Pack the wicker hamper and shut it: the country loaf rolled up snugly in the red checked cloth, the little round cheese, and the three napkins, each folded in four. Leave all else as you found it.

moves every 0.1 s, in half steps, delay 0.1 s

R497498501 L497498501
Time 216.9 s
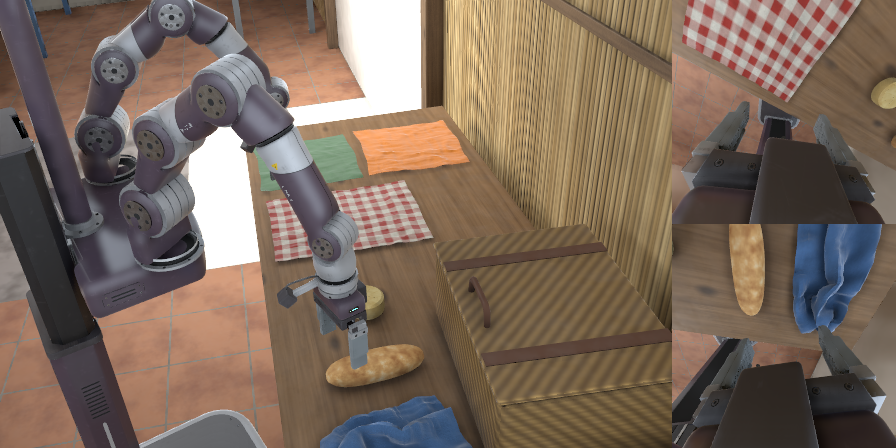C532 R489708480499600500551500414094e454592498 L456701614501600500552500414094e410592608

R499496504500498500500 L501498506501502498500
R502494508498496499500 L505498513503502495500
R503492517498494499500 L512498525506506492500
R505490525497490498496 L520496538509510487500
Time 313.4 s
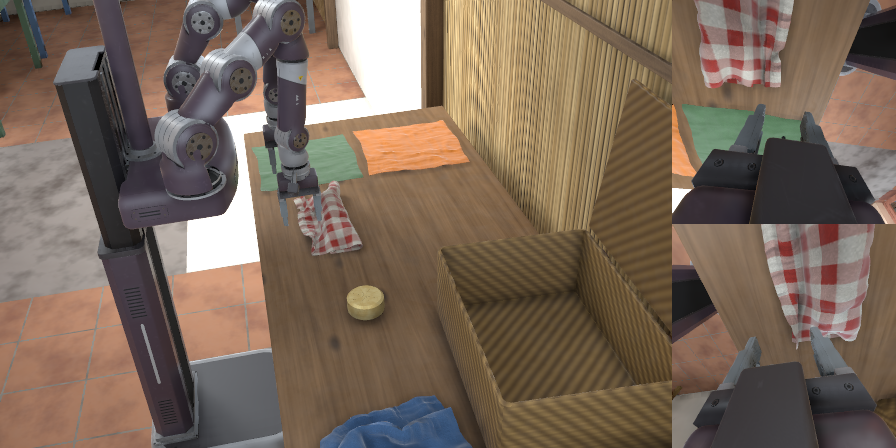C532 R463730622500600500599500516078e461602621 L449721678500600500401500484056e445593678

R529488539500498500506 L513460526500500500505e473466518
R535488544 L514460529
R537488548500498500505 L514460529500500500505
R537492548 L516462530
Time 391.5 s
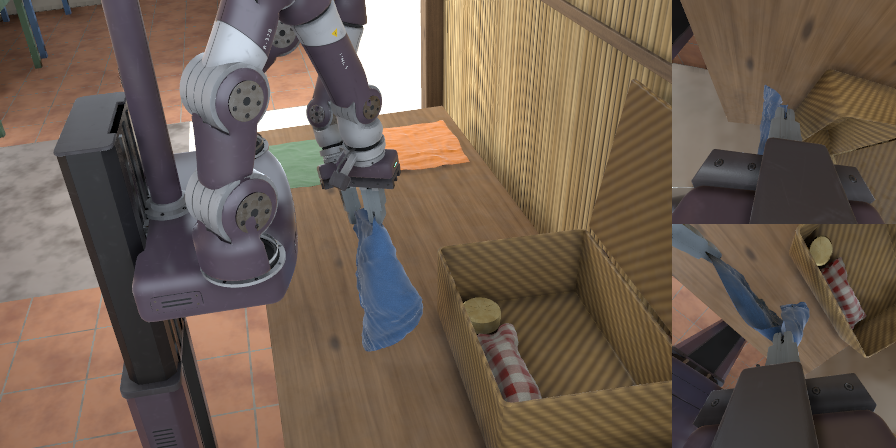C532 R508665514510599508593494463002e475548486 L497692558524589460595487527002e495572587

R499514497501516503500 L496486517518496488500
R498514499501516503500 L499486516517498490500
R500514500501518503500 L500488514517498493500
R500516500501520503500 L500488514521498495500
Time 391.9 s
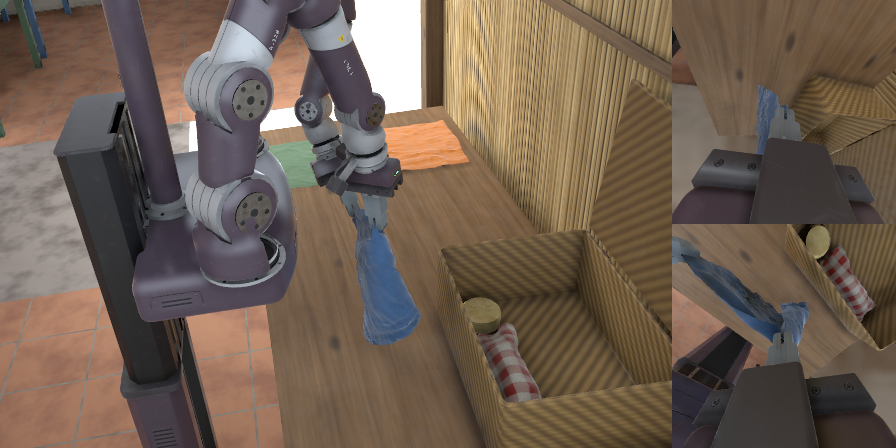C532 R508668514509599507587496451002e478550488 L497689562532591473593475527002e491569583

R501518498501520503500 L500488514522500496500
R501518498501520503500 L500488514524500497500
R500516500501520503500 L501488516523498499500
R502516501501520503500 L501486516522500500500
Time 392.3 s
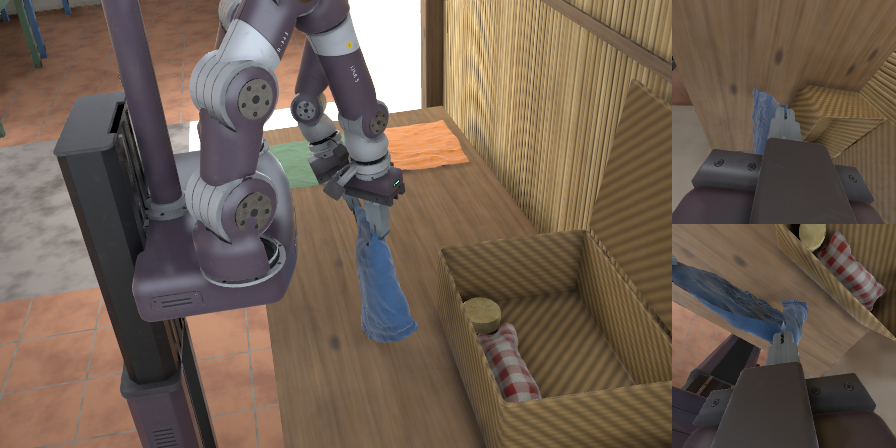C532 R508672515507600506579498439002e482552491 L497687565535593489592469523002e487564574

R502514501499520502500 L501486513520500502500
R502512501498522503500 L502488511518500505500
R503508499501520503500 L503488509514500507500
R506506499501520503500 L504486508510500507500
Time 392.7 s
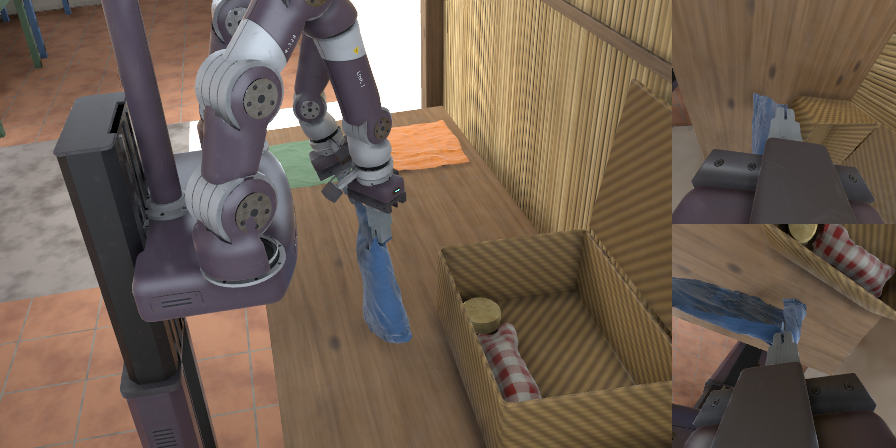C532 R509675515506600504568499427002e485555494 L498684568532595501593468518002e484560568

R506504499501520503500 L505486506504500508500
R510504500499520502500 L511486505500500510500
R513502499499520502500 L515486506499498512500
R514502500498520503500 L520486506499498512500
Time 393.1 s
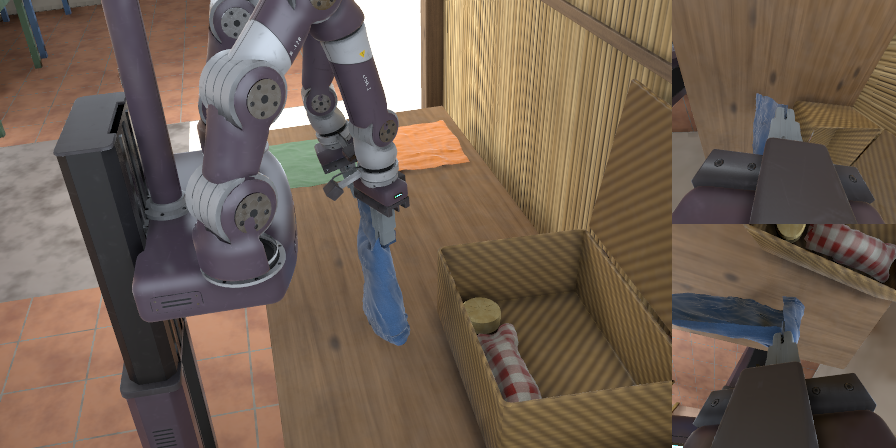C532 R511677516505600504556500417002e487556495 L500682570525597504595474518002e480556567

R516502501498520503500 L521486505499500512500
R519500501499520502500 L520486506498500513500
R519498501499520502500 L521486505498500513500
R523496502499522502500 L525486505498500513500
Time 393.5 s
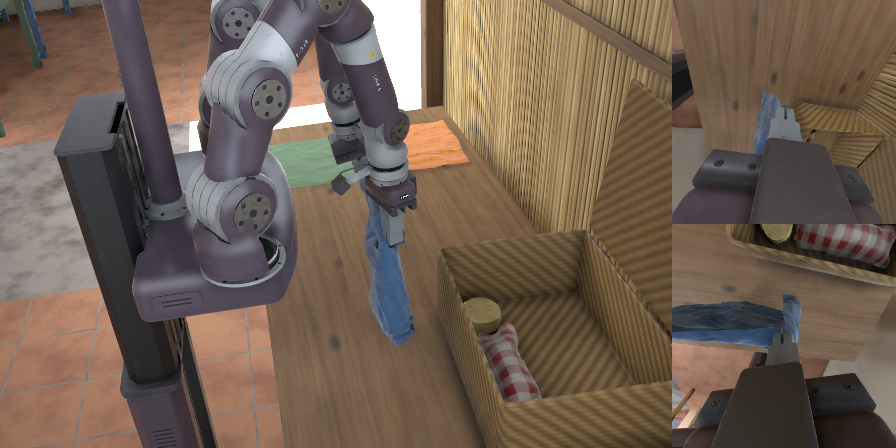C532 R515677516503600502545501411002e489557495 L504679571517598503597483518002e479555567

R526494501499522502500 L527486507498500513500
R529492500498520503500 L527486507499500516500
R529490500498520503500 L525486505499500516500
R522492500497516501500 L521490505499500512500
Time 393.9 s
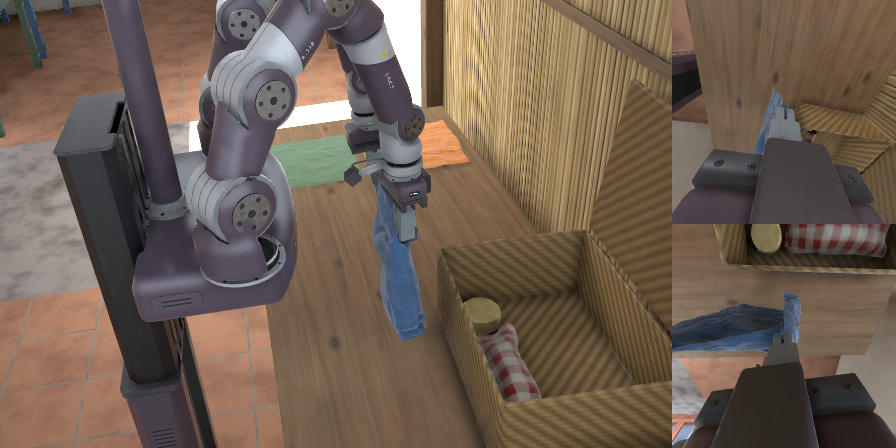C532 R520676517501600501530501405003e492558495 L510676572506600501598493519002e481555567

R514494497497510501500 L514492505500500507500
R505496496
hold
hold
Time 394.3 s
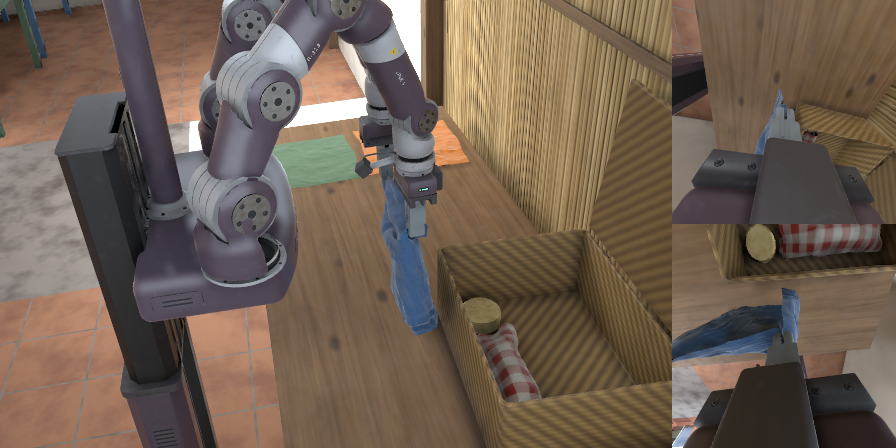C532 R524675518500600500522500403003e493559495 L514675572500600500598500519002e483555567

hold
hold
hold
hold
